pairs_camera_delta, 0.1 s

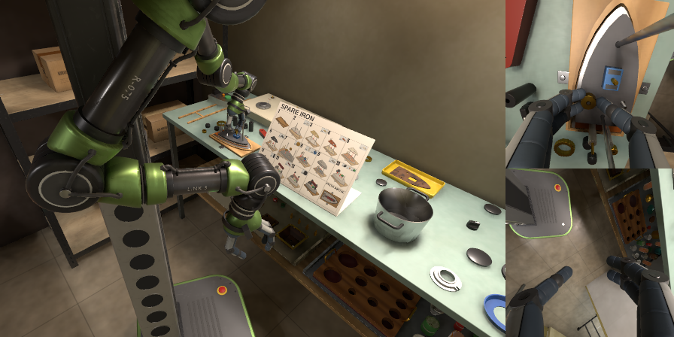R 3 205 782, 25 72 65, 90 -41 11, 49, tips 0 -34 146, 12 32 147, -12 32 147. L -83 -191 1486, -3 81 59, -70 40 -59, 16, tips 0 18 145, 12 -14 147, -12 -16 147. Base. Camera 775, 4 -81 -59

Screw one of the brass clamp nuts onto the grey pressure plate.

R: position x=+0 y=+0 z=+0 rotation rx=+0.0 ry=+0.0 rz=+0.0 grip=+1 thumb thumb_x=+0 thumb_y=+0 thumb_z=+0 index index_x=+0 index_y=+0 index_z=+0 middle middle_x=+0 middle_y=+0 middle_z=+0 | L: position x=-1 y=+0 z=+0 rotation rx=-0.4 ry=+5.7 rz=+4.1 grip=-16 thumb thumb_x=+0 thumb_y=-9 thumb_z=-4 index index_x=+0 index_y=+8 index_z=-3 middle middle_x=+0 middle_y=+8 middle_z=-3 | base forward=+0 left=+0 turn_left=+0.0
